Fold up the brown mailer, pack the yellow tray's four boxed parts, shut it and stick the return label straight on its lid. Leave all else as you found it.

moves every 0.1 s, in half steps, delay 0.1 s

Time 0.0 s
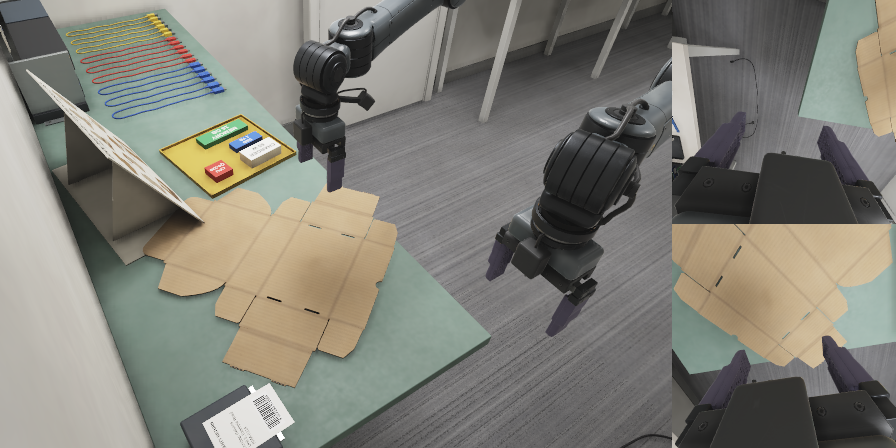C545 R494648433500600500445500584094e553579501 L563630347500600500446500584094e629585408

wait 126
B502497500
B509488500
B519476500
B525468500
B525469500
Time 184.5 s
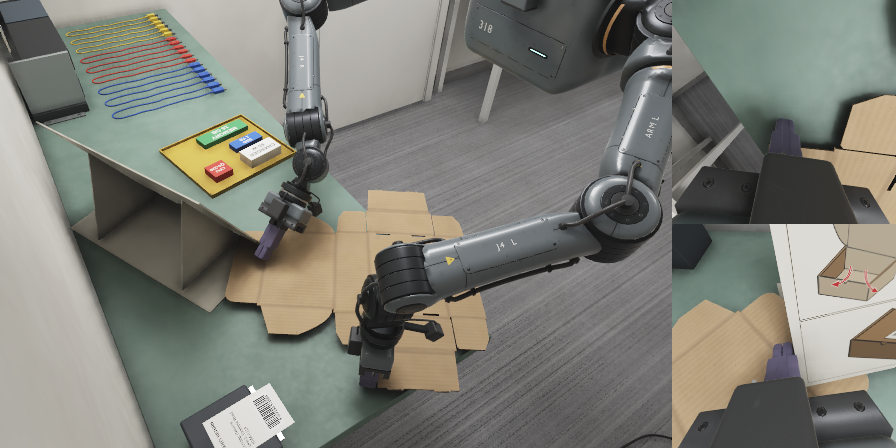C545 R464692418454565440419497559000e483601523 L517700353492599489512512599000e592610366

R507502503500496500500 L498464504499498502500
R506500505499496497500 L497458530502490510500
R505498504499496497500 L504470557504482515500
R508500506 L514488582505476518500
R508502506498496499500 L517498595506472520500
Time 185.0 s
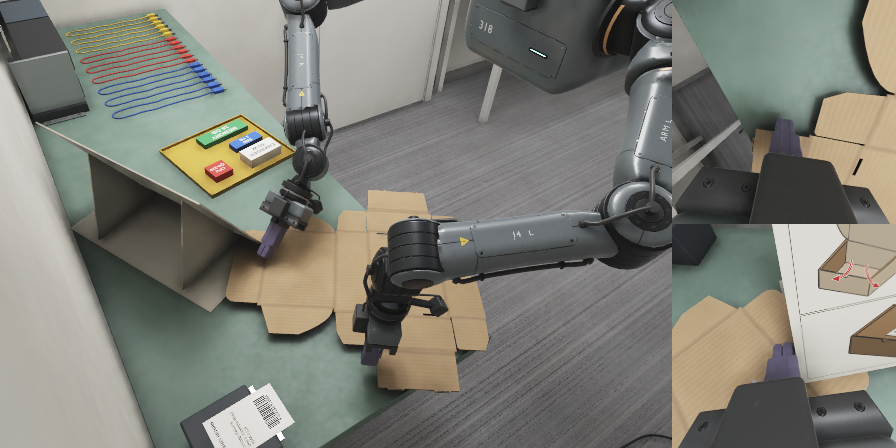C545 R466692420457566438417498556000e483601525 L518692364484598489498511599000e601611363

R506500505498496499500 L518500597507472523500e547526494
R505500507500496500500 L518500597507472523500
R506500505500496500500 L518502595507472523500
R506500505499496497500 L517508590507474521500
R506500505499496497500 L513516562505482513500
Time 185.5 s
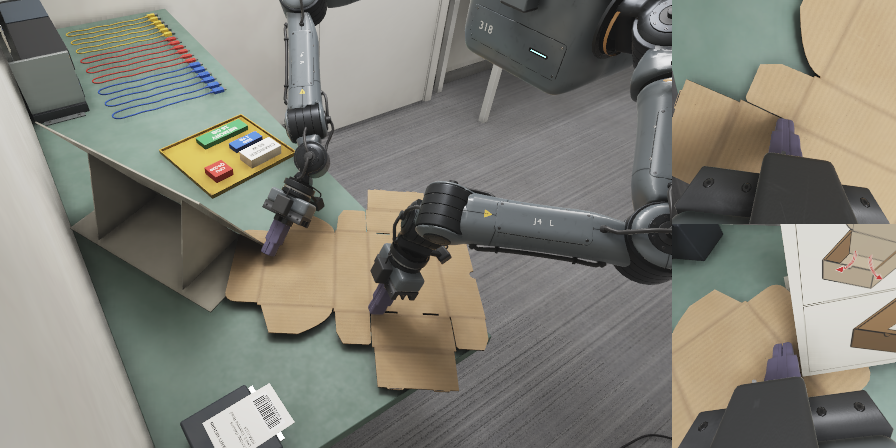C545 R468692421460566436415500553000e482601527 L523693391466593488470502595000e611620363

R505500504498496499500 L505524527502492505500
R502500501 L501528507501498503500
L502528501
L503520499500500500500
hold
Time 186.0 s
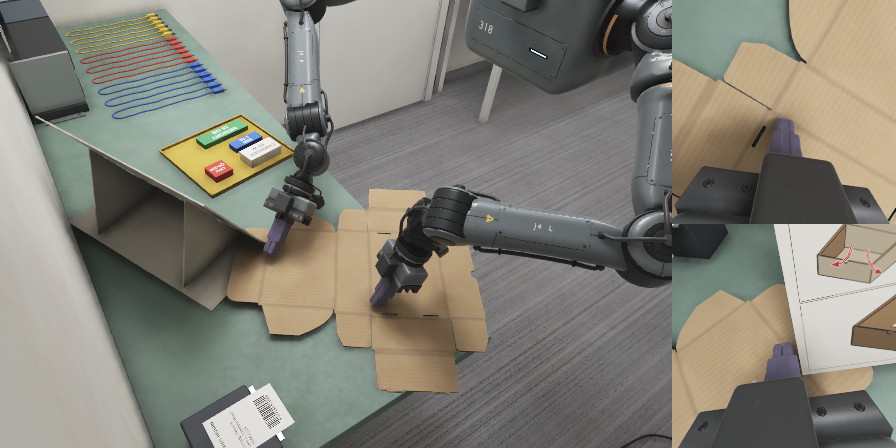C545 R468692422461565435414500551000e482600528 L524698395464592487466500594000e614623365

L498504499
hold
hold
hold
hold
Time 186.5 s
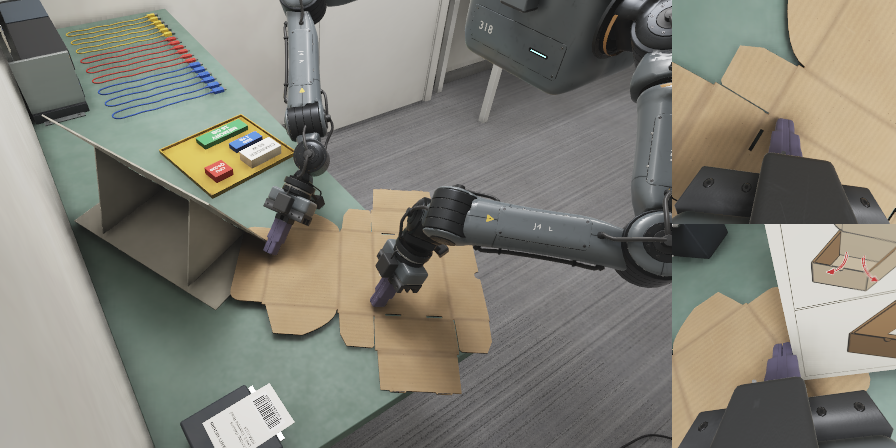C545 R468692422462565435414500551000e482600528 L524698395464592487466500594000e613623365

hold
hold
hold
hold
hold
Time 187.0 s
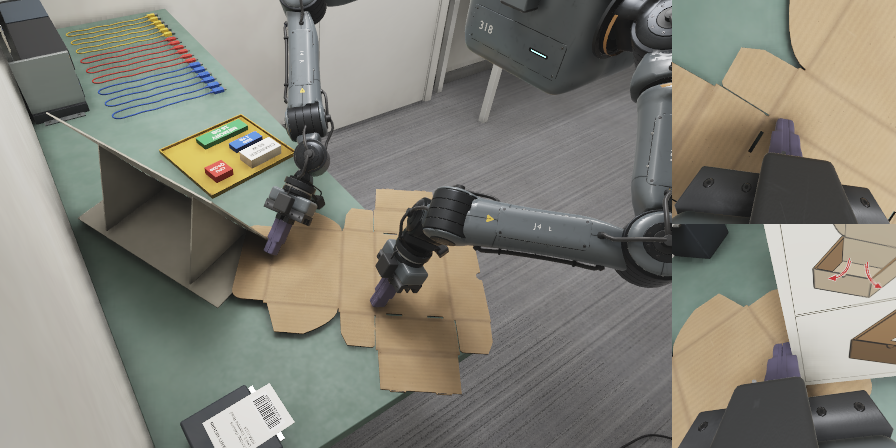C545 R468692422461565435414500551000e482600528 L524698394464592487466500594000e613623365

hold
hold
hold
hold
hold
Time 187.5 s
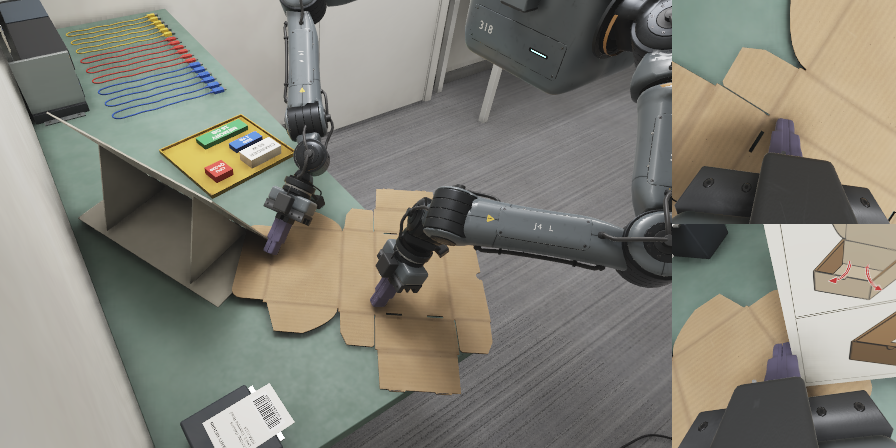C545 R468692422461565435414500551000e482600529 L524698394464592487466500594000e613623365

hold
hold
hold
hold
hold
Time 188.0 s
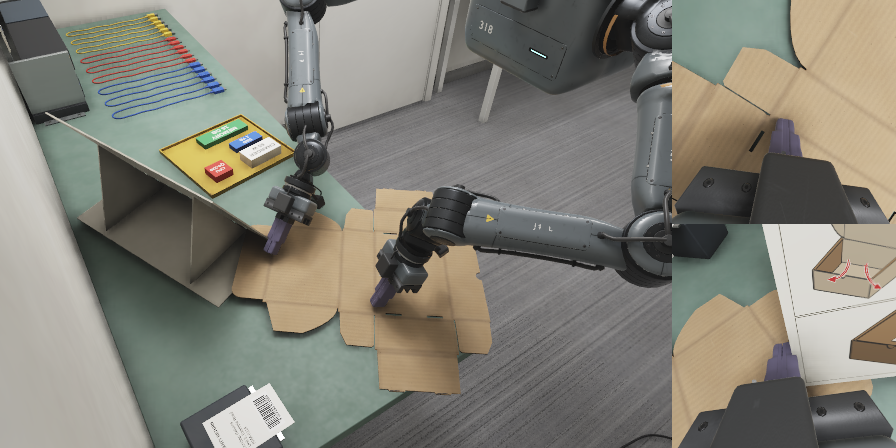C545 R468692422461565435414500551000e482600529 L524698394464592487466500594000e613623365

hold
hold
hold
hold
hold
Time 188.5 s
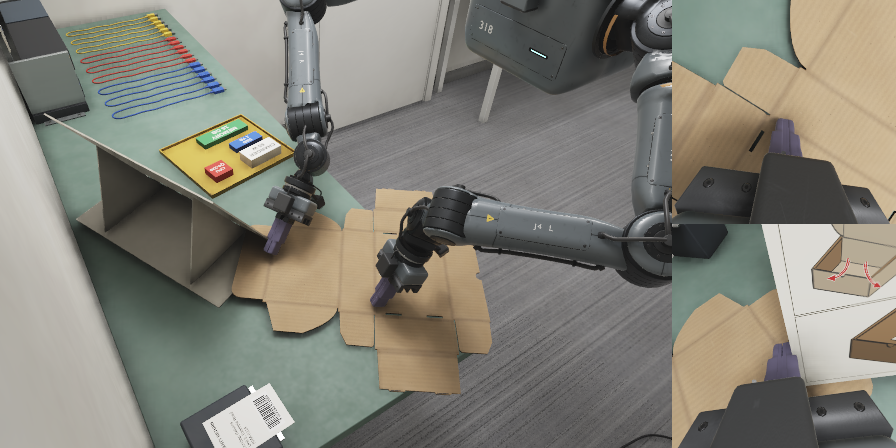C545 R468692422461565435414500551000e482600529 L524698394464592487466500594000e613623365

hold
hold
hold
hold
hold
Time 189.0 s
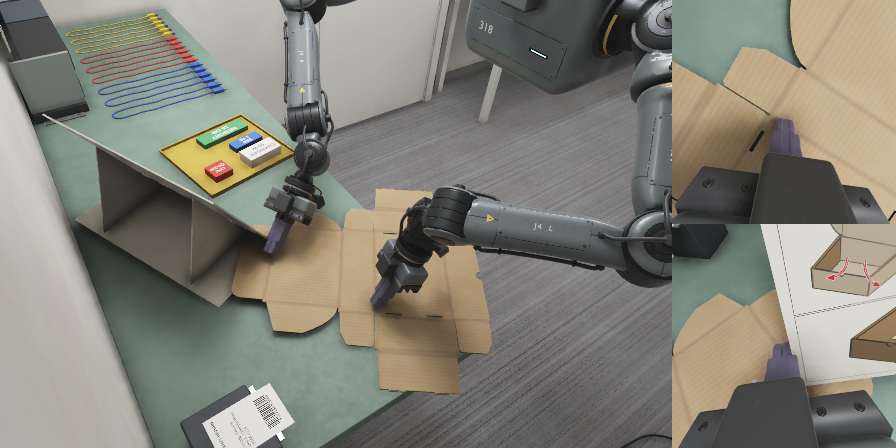C545 R468692422461565435414500551000e482600529 L524698394464592487466500594000e613623365

hold
hold
hold
hold
hold
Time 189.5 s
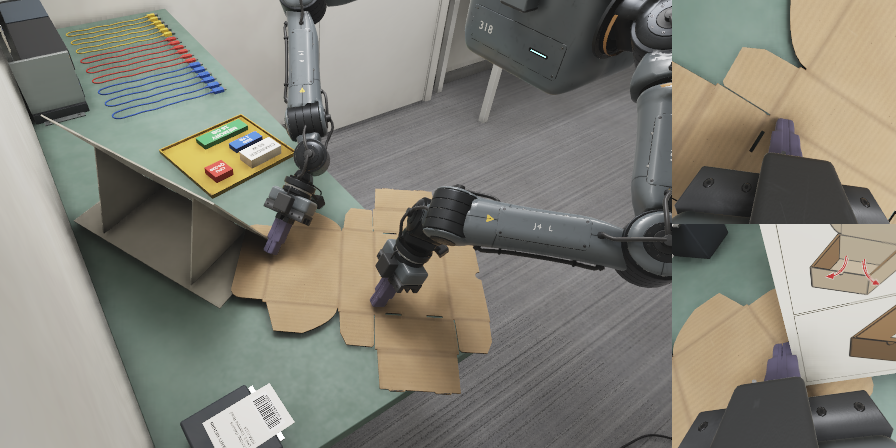C545 R468692422461565435414500551000e482600529 L524698394464592487466500594000e613623365

hold
hold
hold
hold
hold
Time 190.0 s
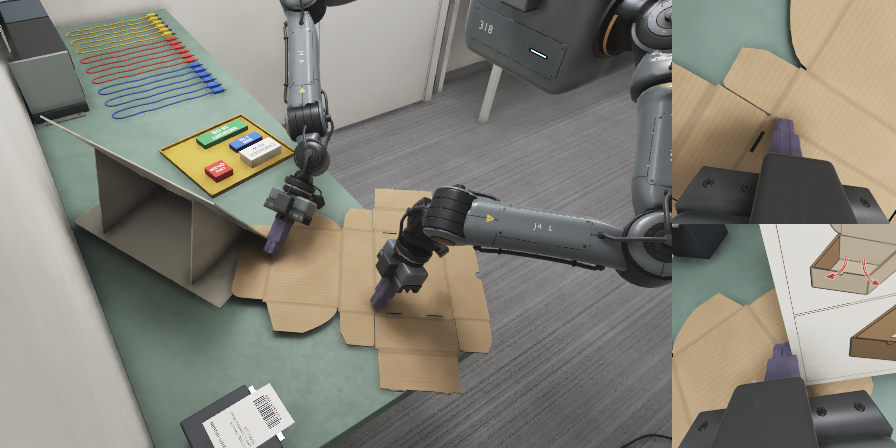C545 R468692422461565435414500551000e482600528 L524698394464592487466500594000e613623365

hold
hold
hold
hold
hold
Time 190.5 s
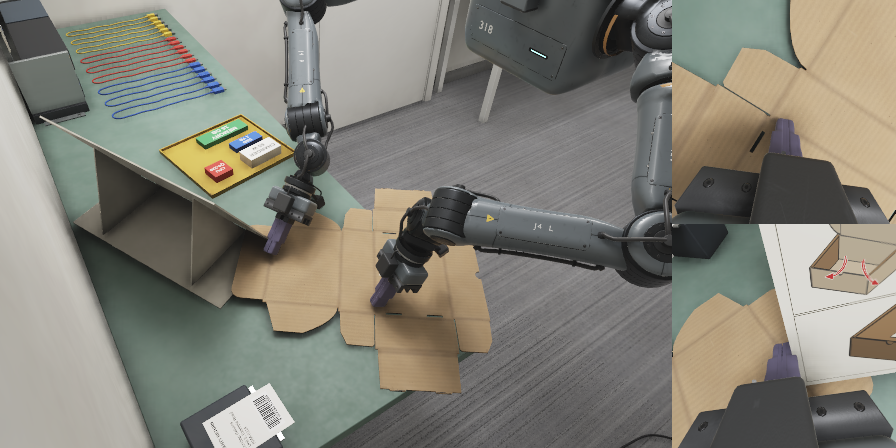C545 R468692422461565435414500551000e482600529 L524698394464592487466500594000e613623365

hold
hold
hold
hold
hold
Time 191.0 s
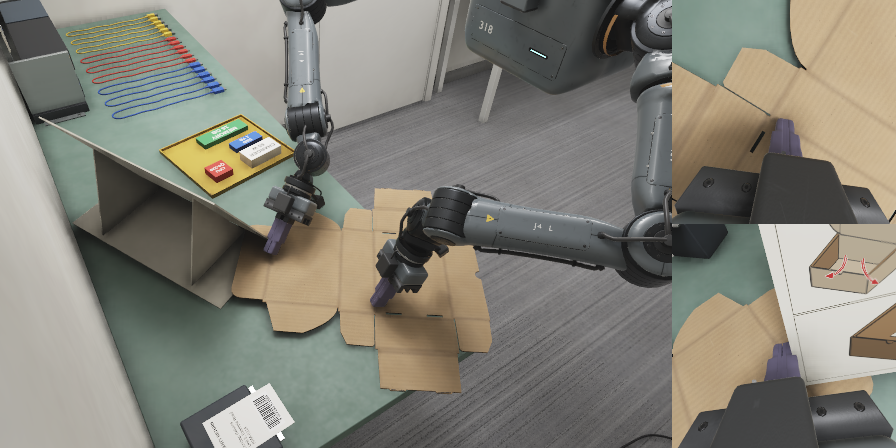C545 R468692422461565435414500551000e482600528 L524698394464592487466500594000e613623365

hold
hold
hold
hold
hold
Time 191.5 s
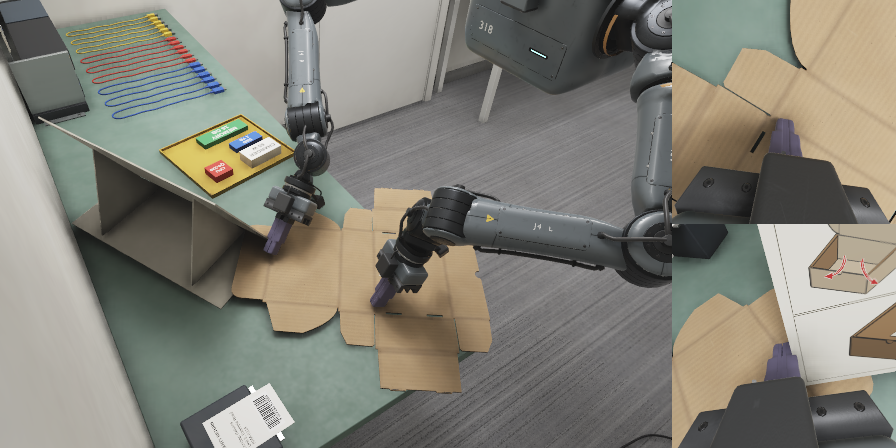C545 R468692422461565435414500551000e482600529 L524698394464592487466500594000e613623365

hold
hold
hold
hold
hold
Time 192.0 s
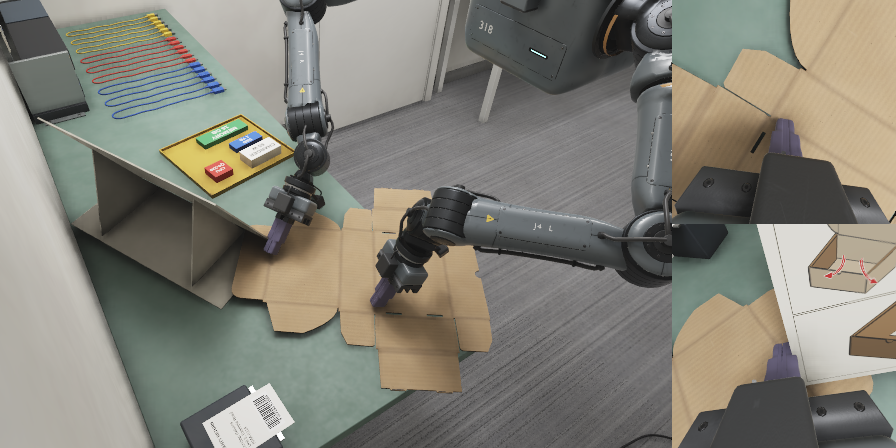C545 R468692422461565435414500551000e482600528 L524698394464592487466500594000e613623365

hold
hold
hold
hold
hold
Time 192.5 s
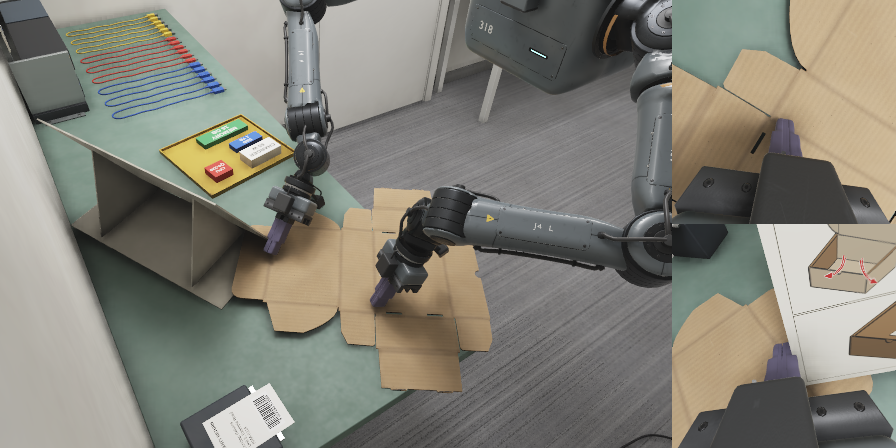C545 R468692422461565435414500551000e482600528 L524698394464592487466500594000e613623365

hold
hold
hold
hold
hold
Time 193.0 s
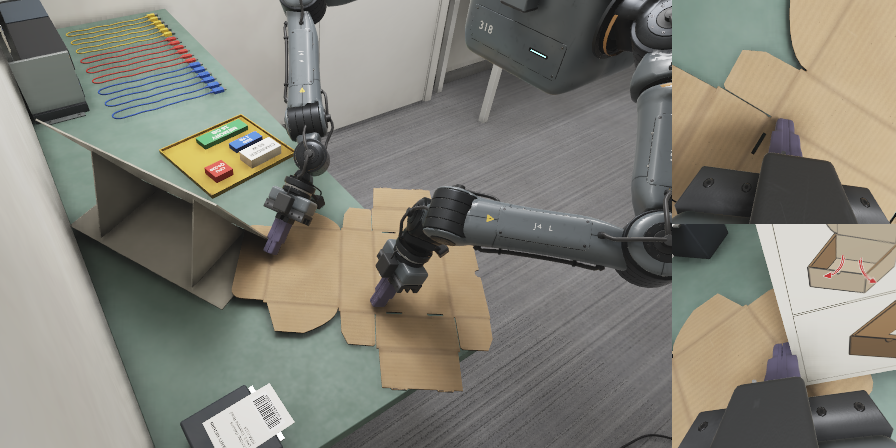C545 R468692422461565435414500551000e482600529 L524698394464592487466500594000e613623365

hold
hold
hold
hold
hold
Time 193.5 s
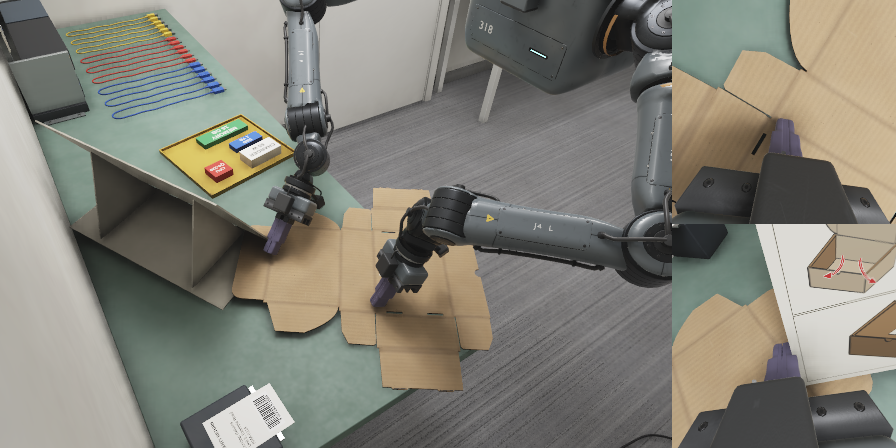C545 R468692422461565435414500551000e482600528 L524698394464592487466500594000e613623365

hold
hold
hold
hold
hold
